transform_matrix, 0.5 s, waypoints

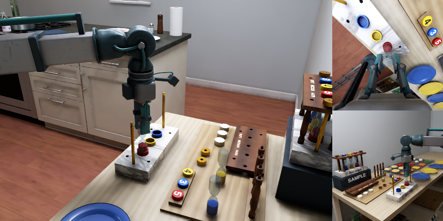R 605 356 124, 0 -1 -100, 81 -59 0, 25. Base. Camera 936 -220 488, -37 82 -43, 91 42 1
matrix: 0.590 0.808 0.000 0.605 0.808 -0.590 -0.007 0.356 -0.006 0.004 -1.000 0.124; gripper: 0.025
base: 0.000 0.000 0.000

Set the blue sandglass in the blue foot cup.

matrix: 0.590 0.808 -0.002 0.605 0.808 -0.590 -0.008 0.356 -0.008 0.003 -1.000 0.130; gripper: 0.037
